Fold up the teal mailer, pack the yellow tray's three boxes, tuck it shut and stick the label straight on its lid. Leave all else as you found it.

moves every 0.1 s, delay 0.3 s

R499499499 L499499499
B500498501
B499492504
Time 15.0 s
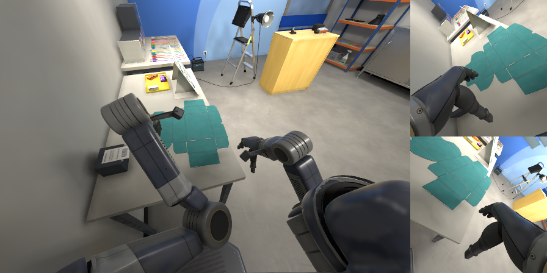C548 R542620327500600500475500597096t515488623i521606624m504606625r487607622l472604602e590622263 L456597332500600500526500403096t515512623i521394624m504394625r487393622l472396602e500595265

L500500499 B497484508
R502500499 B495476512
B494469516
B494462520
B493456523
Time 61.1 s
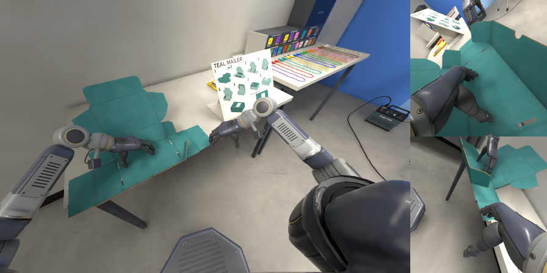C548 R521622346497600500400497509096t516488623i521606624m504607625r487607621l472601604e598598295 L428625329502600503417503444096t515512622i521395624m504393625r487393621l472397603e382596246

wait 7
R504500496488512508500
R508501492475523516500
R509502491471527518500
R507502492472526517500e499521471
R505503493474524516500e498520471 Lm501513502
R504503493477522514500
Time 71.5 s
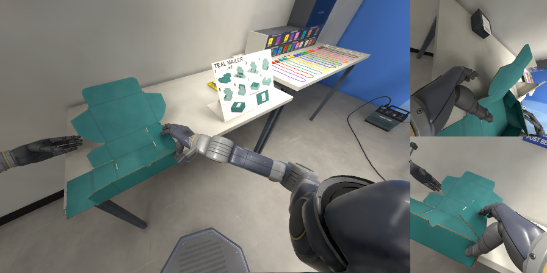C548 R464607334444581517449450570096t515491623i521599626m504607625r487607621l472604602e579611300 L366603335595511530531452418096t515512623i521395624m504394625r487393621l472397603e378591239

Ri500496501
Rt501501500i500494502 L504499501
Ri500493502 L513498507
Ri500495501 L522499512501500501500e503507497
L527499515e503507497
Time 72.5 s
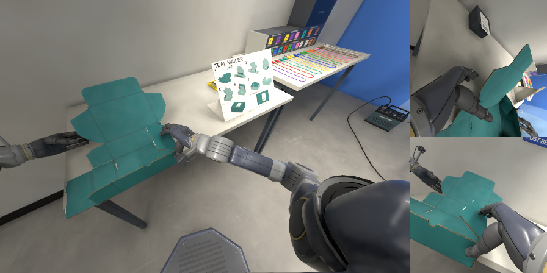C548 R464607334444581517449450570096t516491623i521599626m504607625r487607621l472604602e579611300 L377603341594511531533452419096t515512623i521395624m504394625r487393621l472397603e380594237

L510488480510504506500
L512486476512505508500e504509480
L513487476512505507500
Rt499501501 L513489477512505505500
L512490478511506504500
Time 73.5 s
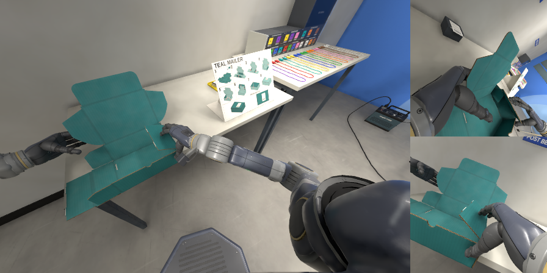C548 R464607334444581516449450570096t515490623i521598626m504607625r487607621l472604602e579611300 L391594326595518524527485405096t515512623i521395624m504394625r487393621l472397603e386605224

Ri500497500 L512502478511507505500e511511493
Ri500498500 L510503480510506505500
L506501489
Ri499497501
Ri499496501 L501500499500501500500
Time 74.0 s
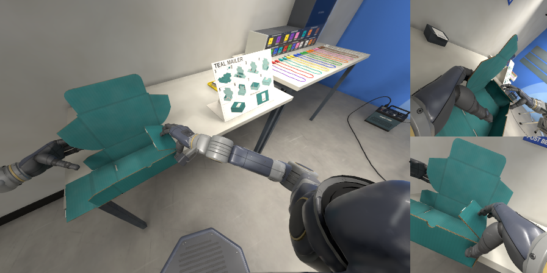C548 R464607334444581516449450570096t515491623i521597626m504607625r487607621l472604602e578611301 L398594313596522517515509402096t515512623i521394624m504394625r487393621l472397603e393613217

hold
hold
L501499500
hold
Rt501501501
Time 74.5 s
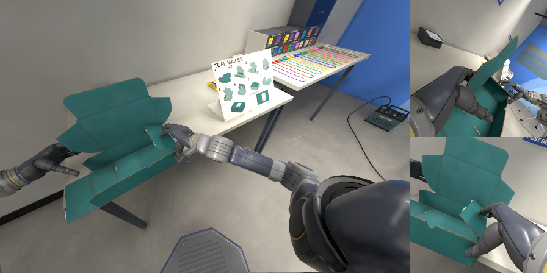C548 R464607334444581516449450570096t515491623i521598626m504607625r487607621l472604602e578611301 L399594312596523516513512402096t515512623i521394624m504394625r487393621l472397603e393613217

hold
Ri499497501
Rt501502500
Ri499497500
Ri500498500
Rt500503501
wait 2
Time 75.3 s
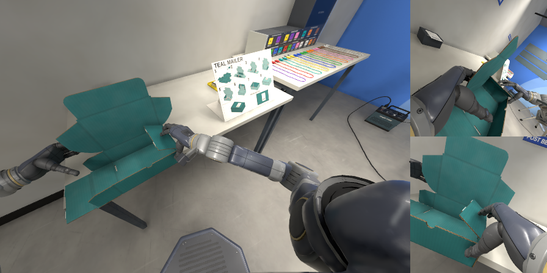C548 R464607334444581516449450570096t516490623i520598626m504607625r487607621l472604602e578611301 L399594312596523515513512402096t515512623i521394624m504394625r487393621l472397603e393613218

Ri499497501
Rt500502500
Rt500501500
hold
Ri500497500
Ri500498500
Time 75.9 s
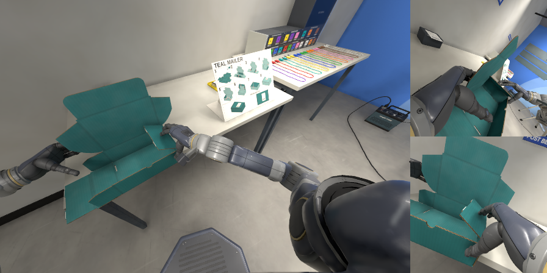C548 R464607334444581516449450570096t516491623i520599626m504607625r487607621l472604602e578611301 L399594312596523515513512402096t515512623i521394624m504394625r487393621l472397603e393613218

hold
Ri500497501
Ri500496501
hold
Rt499502501i500497501
hold
Rt499502500
hold
Ri500497500
Rt500503501i500498500
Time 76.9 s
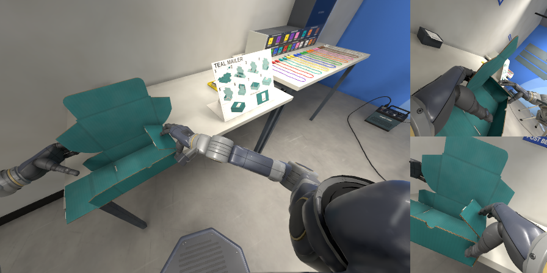C548 R464607334444581516449450570096t515490623i521599626m504607625r487607621l472604602e578611301 L399594312596523515513512402096t515512623i521394624m504394625r487393621l472397603e393613218

hold
Ri499497501
Ri499496501
Rt500502500
Rt500501500
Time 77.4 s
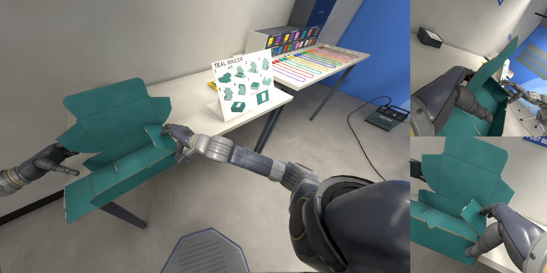C548 R464607334444581516449451570096t515491623i521600626m504607625r487607621l472604602e578611301 L399594312596523515513512402096t515512623i521394624m504394625r487393621l472397603e393613218

hold
R498503501500496497500i500496501 L502499498
R495505502499492494500 L502499495500498500500
R494505503498491494500 L503500494
R494504501497494495500 L503500494500498500500
R495503498497499497500 L503499495500498500500i501499499
R495502495496503499500 L502499494500497500500
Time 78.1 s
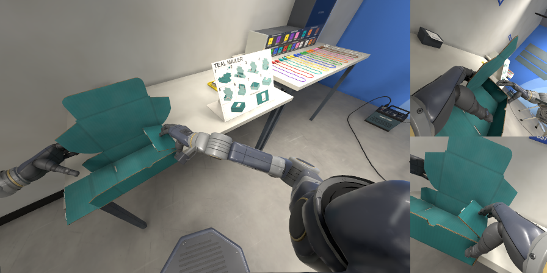C548 R463608335447584513443453567096t516491623i520599626m504607625r487607621l472604602e579607304 L399594311596523517514512402096t515512623i521394624m504394625r487393621l472397603e394614217

R495500493495508500500
R496500491495511500500 L502499498
R497501492495511500500t500500501i501498500m499499500 Li500496498
R499501493496509499500t500497500
R500501495498505495500r500499501 Li500496499
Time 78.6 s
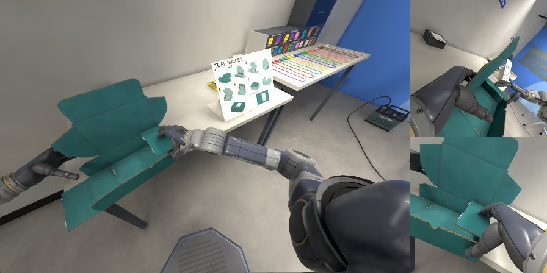C548 R460610334450586508442460571096t515491623i520598626m504607625r487607621l472604602e575605308 L400594308595523521519512402096t515512623i521396625m504394625r487393621l472397603e397616214

R502503498500500491500t500497500m499496501r500498501e493485515 Li500497499
R503504499503497486500r500497502
R503505500505496481500i500497501m499495501
R503504500505496480500m499493501r500496502
R503503500505497480500i499497501r500495501
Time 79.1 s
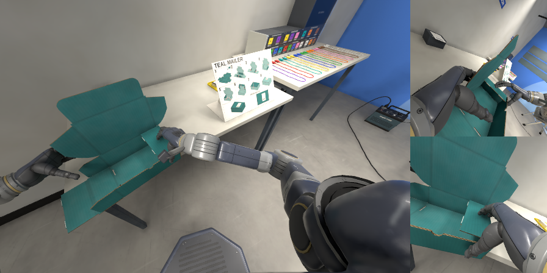C548 R460610332457589511449465579096t515488623i521598626m504609625r487609621l472604602e568605311 L400594309595523521518512402096t515512623i521394624m504394625r487393621l472397603e397616214

R503502500505497481500m498492502e479471518 Li500501500
R503501500505496481500i499497501m498492502
R504501500504495483500i499498500m499492502
R504500501501494486500i500499500r500501500
R505499503498491487500i500500499m500493501
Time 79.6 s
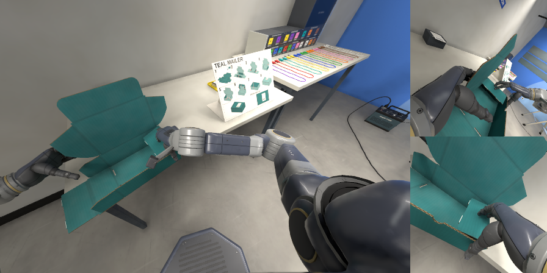C548 R462610332490597522432477570096t515488623i521596627m504608625r488606622l472604602e557588324 L400594309595523521518512402096t515512623i521394624m504394625r487393621l472397603e397616214

R506498505496489488500m500493501r500502499
R506497506495486489500i500499500
R506497507494484490500i500500501m501494501
R505498507495484492500i500506499
R505500507496484494500i500509498e508493501
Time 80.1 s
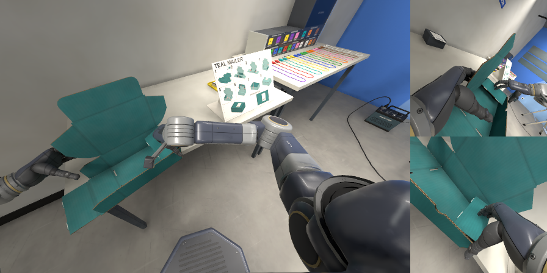C548 R464608334509597523418494556096t515488623i521596626m503606625r488606622l472604602e555580327 L400594309595523521518512402096t515512623i521394624m504394625r487393621l472397603e397616214

R505501507497483496500i500509497m502497501
R505502508498483498500i500505499m502499502
R504503508498482499500m502501501 Li500501501
R504504509497482500500m502503501
R503504510497482501500m502504500 Li500501500
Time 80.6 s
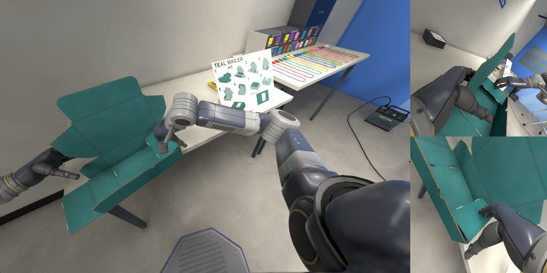C548 R465606338513597522405506531096t515488623i521604625m503602625r488607621l472604602e559577327 L400594309595523521518512402096t515512623i521394624m504394625r487393621l472397603e397616214

R502504509498482501500m501505500
R501503509498483501500e501502499
R500502509498483502500m500503500 Li500501501
R500502509497483503500m499502500 Li500500501
R500503508495483503500m499501500 L501500499
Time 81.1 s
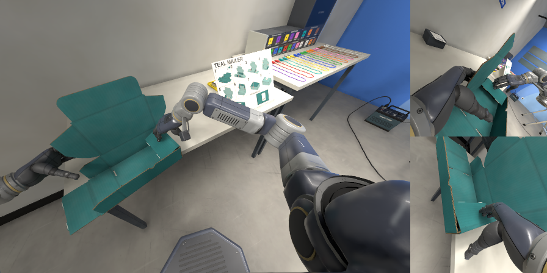C548 R466607343503597522400504498096t515488623i521606624m505604626r488607621l472604602e563580325 L400594309595523521518512402096t515512623i521395624m504394625r487393621l472397603e397616214

R499504508495483503500m499500500
R499504509495484504500 Li500499500
R499503506496489503500
R500501502498495501500m499499500
hold
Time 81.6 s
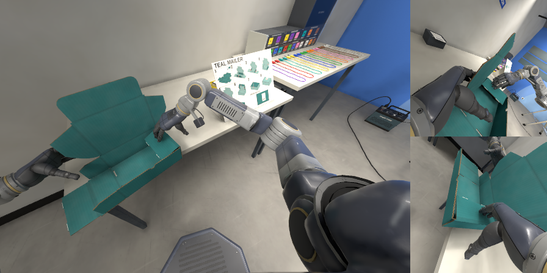C548 R465609347491599513407496464096t515488623i521606624m504608625r488607621l472604602e559584325 L400594308595523521518512402096t515512623i521395625m504394625r487393621l472397603e397616214

Rm500498500
hold
hold
hold
hold
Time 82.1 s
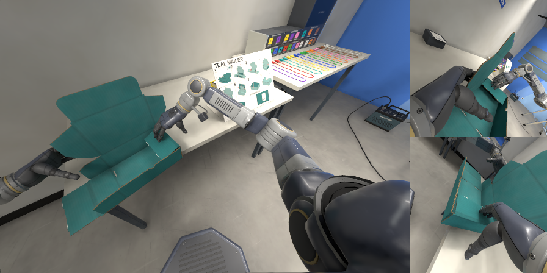C548 R464609348488599509410493457096t515488623i521606624m504607625r488607621l472604602e558584325 L400594308595523521518512402096t515512623i521394624m504394625r487393621l472397603e397616214

Ri501499500m500498500
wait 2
Ri500499500m500497501
hold
Ri500498501
Ri500497501
R501502500499498500500t500509502i500489502m500494500r500494500l500497502
R501505502498495500500i500491501
R501507503497492499500i500492501m500495500r500495500l500497502
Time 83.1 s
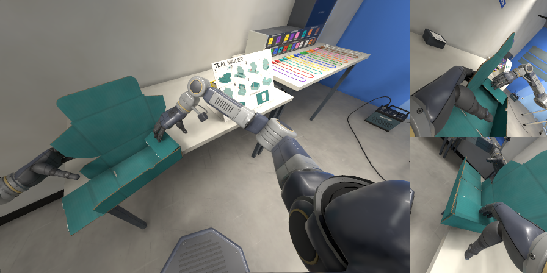C548 R464609348488599510410493457096t515488623i521605624m504607625r488607621l472604602e558584325 L400594308595523521518512402096t515512623i521394624m504394625r487393621l472397603e397616214

R500508503496491499500i500494500m500495500r500494500l500496502
R500509503496491499500i500493500m500494500r500494500
R500509502496491499500t500498500i500498500m500499500r500494500l500496502
R501509502496491498500t500503501i500495502m500499501r500495500l500495502
R501509503496491498500
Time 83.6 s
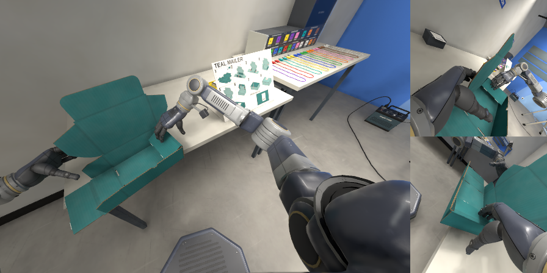C548 R464612350487599502415490448086t515496625i521596625m504599625r488598621l472599605e554584325 L400594308595523521518512402096t515512623i521394624m504394625r487393621l472397603e397616214

R501509503497491499500t500506501i500493501m500497500l500495502
R500509503497491499500
R500507502497493499500t500502500r500498500
hold
Rm500499500r500498500
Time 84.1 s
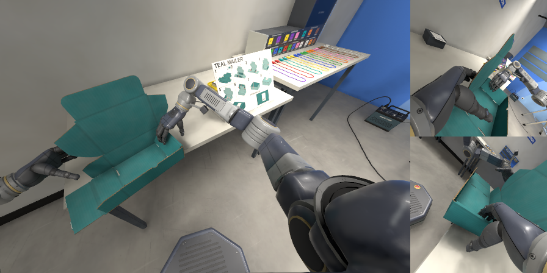C548 R464616351488599493425487435078t515501626i521592626m504596625r488592621l472593608e545582326 L400594308595523521518512402096t515512623i521394624m504394625r487393621l472397603e398616214

Rt500501500i500498500
Rl501499500
Rr500498500
Rm500499500
R503500500i500498500
Rr500499500
Rr500499500
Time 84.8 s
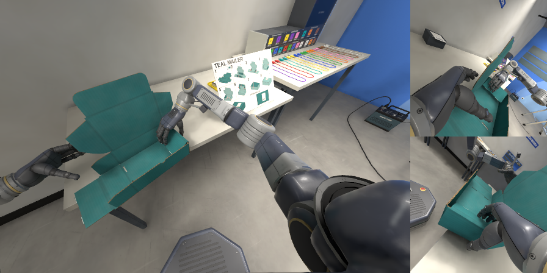C548 R464617351490599490428486432074t515503626i521589626m504594625r488589621l473590608e541581326 L400594308595523521518512402096t515512623i521394624m504394625r487393621l472397603e398616213

Rt500501499r500499500l500499501
Rm500499500
Ri500498500r500499500 L501499499
R499500497501500499500t500501500i500496500m500498500r500499500l500498500 L494499495
R497501495t500502500m500497500r500499500l500498500 L485499490
R496502494502499499500i500496500r500499500l500498500 L480499487
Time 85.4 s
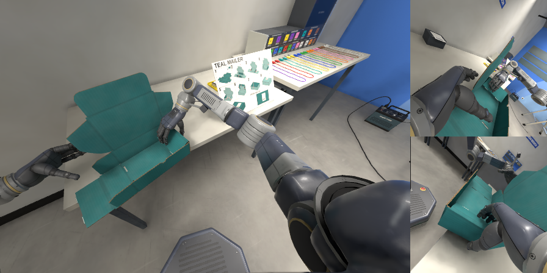C548 R464618352490599490428486432072t515504626i521589626m504593625r488588621l473590609e541581326 L400594308595523521518512402096t515512623i521394624m504394625r487393621l472397603e398616213

R495502493502500498500t500502500m500498500e498497501 L480500486
R495502493502500498500t500503500i500497500m500498500r500499500l500498500 L482502485
R496502494502500499500m500498500l500498500 L483503484e495494494
R495502494501500499500m500498500 L485506482e497495493
R495502494501500498500t500505500i500497500m500498500r500499500l500499500 L486508481
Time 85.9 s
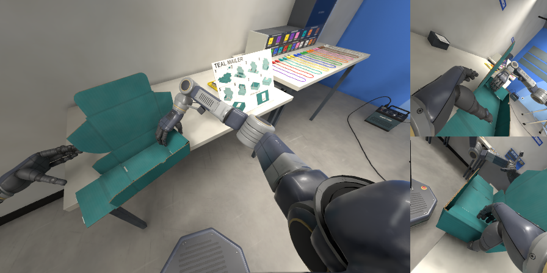C548 R462619349493599493428490432067t516506625i520584625m504590625r488586621l473587609e541580326 L391595303595523521518512402096t515512623i521394624m504394625r487393621l472397603e395614212

R496502495t500507500m500498500l500499500 L491506486
R499501497501500500500t500508500i500496500m500497500r500498500l500498500 L497503494
Rt500510499i500495500m500497500 L501500499
Rt500510499i500493500m500496500l500498500
Rt500511498i500491499m500495499r500498500l500497500
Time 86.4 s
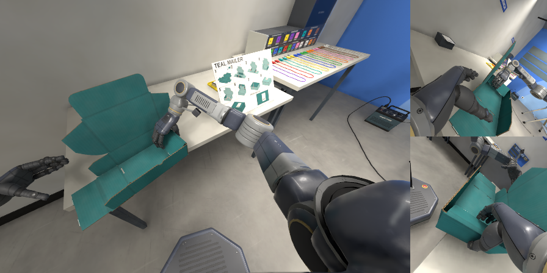C548 R459619347495600495428493431063t516507625i520582625m504588625r488585621l473584609e539581326 L384598295595523521518512402096t515512623i521394624m504394625r487393621l472397603e395612209

Rt500512498i500488498m500493499l500494500
Rt501513498i500487498m500493499r500498500l500493500
R501498499t501514498i500488499m500493500r500498500l500494500
Rt501514498i500489499m500494500r500498500l500495500
Rt501514498i500489499m500494500r500498500l500495500
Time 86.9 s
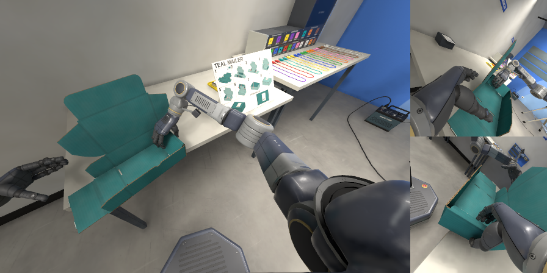C548 R459620347495600495428493431045t515518624i521575625m504579624r488582621l473578609e540581326 L384598294595523521518512402096t515512623i521394624m504394625r487393621l472397603e395612209

Rt500513497i500488497m500494499r500497500l500494500
Rt500513497i500487497m500493499l500494500
Rt500514496i500487496m500494499r500497500l500495500
R501499499t501515496i499486497m500495500r500497500l500496500
R500499498t501517495i499485496m500495500l500497500
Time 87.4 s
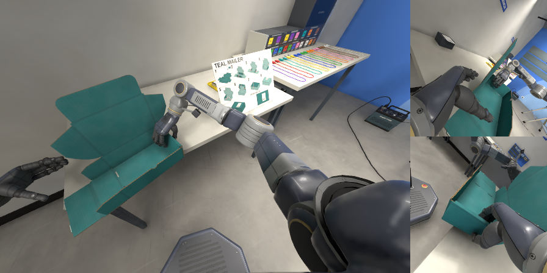C548 R459620347495600495428493431024t516529623i521566625m504570624r488579621l473569609e540581326 L384598294595523521518512402096t515512623i521394624m504394625r487393621l472397603e395612209

R500499498501500499500t501519494i499484495m500495499r500497500l500497500
R499499498t502521493i500483494m500494498r500497500l500497500
R499499498t502523492i500482494r500497500
R500500498t502524491m501494498r500497500
Rt502526491i499481494m501494498r500497500l500499500
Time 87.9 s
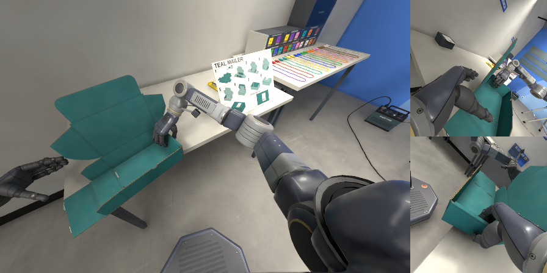C548 R459619346496600496427494432021t515529623i520564625m504565624r488575621l472563609e539581326 L384598294595523521518512402096t515512623i521394624m504394625r487393621l472397603e395612209

Rt503527490m501493498r500496499l500498499
R501499499t503529489i498479493m500492498
Rt503530488i498478492m500491497r500497500
Rt503531487i499478491
Rt504533487i500478491r500498500
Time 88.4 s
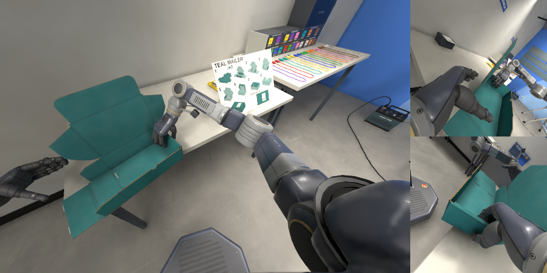C548 R458620346496600496427494432020t516529624i521563626m505564624r488570621l472561609e539581326 L384598295595523521518512402096t515512623i521394624m504394625r487393621l472397603e395612209

R502499500499500501500t504533486i500478491r500497499
hold
R502499500499500502500t504532485i499476490m500490496r500497500l501499500
R502499499498500502500
R502499499498500502500t502529487m500491497l501499500
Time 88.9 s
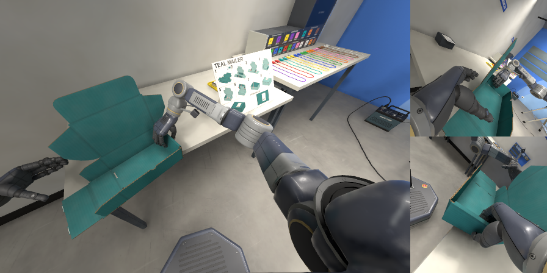C548 R458619346495600495428493431014t516532623i520561625m504562624r488566620l472561609e539581326 L384598295595523521518512402096t515512623i521394624m504394625r487393621l472397603e395612209

Rt500527488i491483492m501493498r500498500l500498500
hold
Rt502528488i493481492m501492497r500498500l501496499
Rt506527488m500491496r500498500
hold
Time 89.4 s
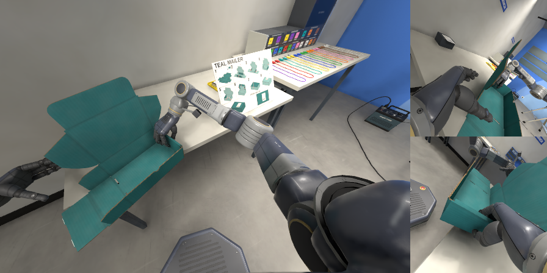C548 R459619346492599493428489432004t517537622i526554624m504557623r488563621l473562609e540582326 L384598294595523521518512402096t515512623i521394624m504394625r487393621l472397603e395612209

R502502500i497479489r500498500l500499500
R502505499
R501506499
R501505499t505528487i497479490r500498500
R501506499
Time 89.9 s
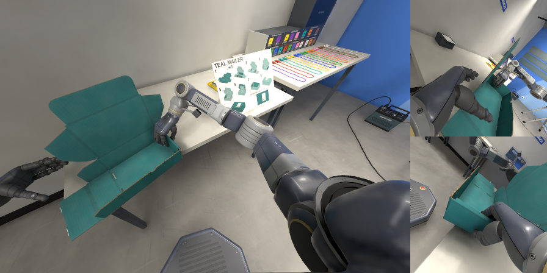C548 R459620346492599493428489432004t515537623i523555625m504556623r488560620l474559609e540582326 L384598295595523521518512402096t515512623i521394624m504394625r487393621l472397603e395612209

R501509500
R501511500r500498499l499500500
R501513500
Rt504531484i498481491m500494497
hold
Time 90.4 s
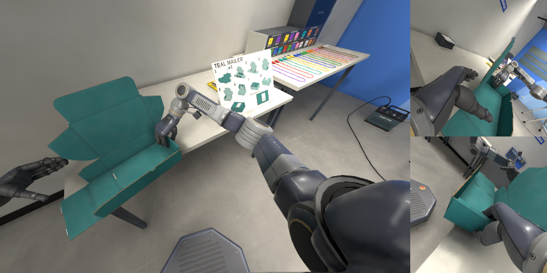C548 R458621347492599493428489432003t515537623i521555625m504556623r488558621l474559609e539583326 L384598295595523521518512402096t515512623i521394624m504394625r487393621l472397603e395613210

hold
hold
R500515499
R500517499
hold
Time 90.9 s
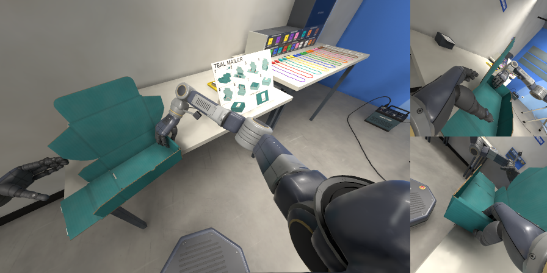C548 R458621347491599493428489431003t515538622i522555625m504557623r488558620l473560609e539583326 L384598295595523521518512402096t515512623i521394624m504394625r487393621l472397603e394612210

hold
R500519499
R500521499
hold
hold
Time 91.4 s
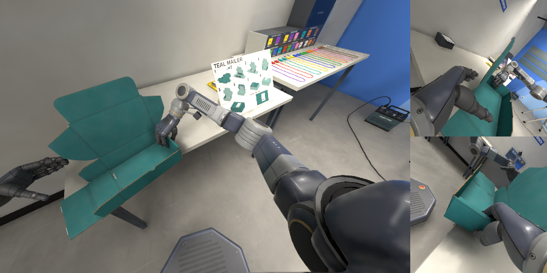C548 R458622347491599493428489431003t515538622i522556625m504557623r488558620l473560609e539583326 L384598295595523521518512402096t515512623i521394624m504394625r487393621l472397603e394612210

R500513498t503522491i498485494m500494499r500499500
R500511498t501508497i499495498m500498499
R500509499t500499500i500501500m500501500r500501500l500501500
R500508498t500498500i500502500m500502500r500502500l500503500
R501502498t500498500i500503500m500503500r500504500l500504500
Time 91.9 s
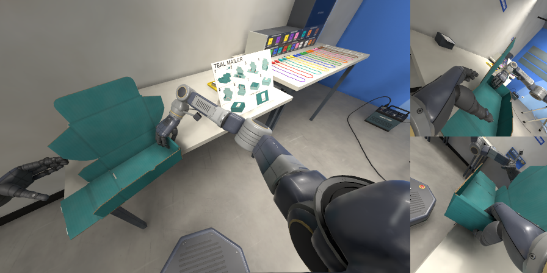C548 R458623347491599493428489432004t515538622i523556625m504557624r488559620l473560609e539584326 L384598295595523521518512402096t515512623i521394624m504394625r487393621l472397603e394612210

R502495498t500497500i500504500m500504500r500505500l500505500
R503479497501502499500t500489501i500513500m500510501r500509501l500510500e505489504
R504462496502504498500i499511500e509482506
R506453496503505498500t500492502e509479507
R508454498502504498500t500497501i499502500m500502501e506478506
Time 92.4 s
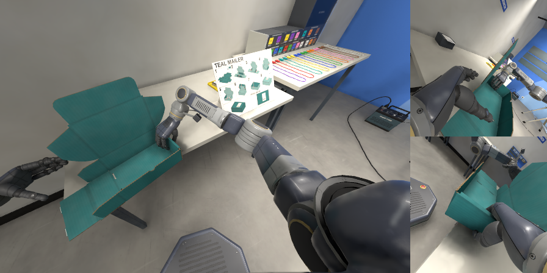C548 R459623346493599493428490432012t515534622i523561625m504562623r488563620l473565609e540583325 L384598294595523521518512402096t515512623i521394624m504394625r487393621l472397603e395612209

R510468503501502498500i499500500r499501500
R511484507
R508495505
hold
hold
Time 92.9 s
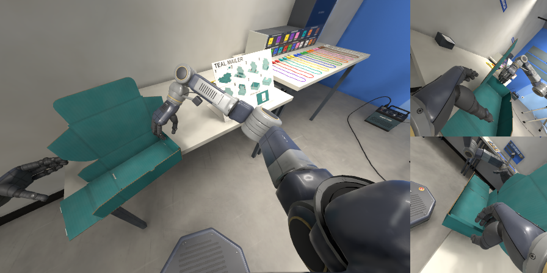C548 R463603346496600497423495436031t515524624i521570626m504570625r488570621l473572609e544574328 L384598295595523521518512402096t515512623i521394624m504394625r487393621l472397603e395612209

hold
hold
hold
R501500500
hold
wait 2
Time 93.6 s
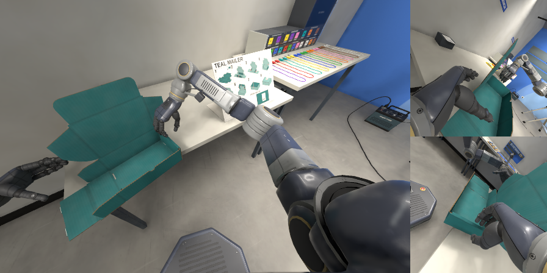C548 R464602347496600497423495436031t515524624i521570625m504569625r487570621l473572609e544573328 L384598295595523521518512402096t515512623i521394624m504394625r487393621l472397603e395612209

R501503498
R501507497500501500500
R501509498
R501509499
R501509500m500501500
R502511500
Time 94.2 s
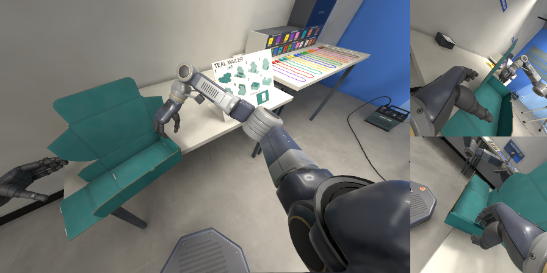C548 R463605347496600497423495437031t515524624i521570625m504569625r487570621l473572609e545575328 L384598295595523521518512402096t515512623i521394624m504394625r487393621l472397603e395612209

R503511501500500499500m500503502
Rm500504504
R503509501
hold
Rm500505505
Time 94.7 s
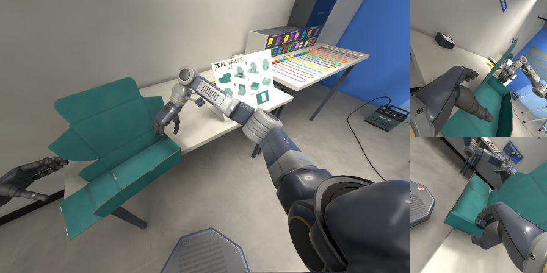C548 R463606347494600497423493436030t515524624i521570625m504568622r487570621l473572609e545577328 L384598295595523521518512402096t515512623i521394624m504394625r487393621l472397603e395612210

hold
Rm500506505
hold
R503507501t500496500i500503500m500509504r500504500l499504500 L500500499500499501500
R503498501t500488500i500512500m501518503r500512500l500509500 L497503496496496508500
